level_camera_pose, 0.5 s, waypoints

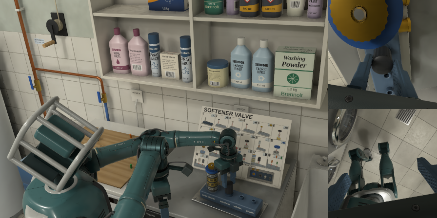R -71 747 845, 0 100 0, 20 0 -98, 110. L 180 981 1239, 0 100 -1, 85 0 53, 33. Base. Camera 1092, -4 45 89, 100 9 0
R482687461500600500520500402110 L545745560500600499585500553033 B500500500

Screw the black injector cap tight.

L545745560500600499585499447027
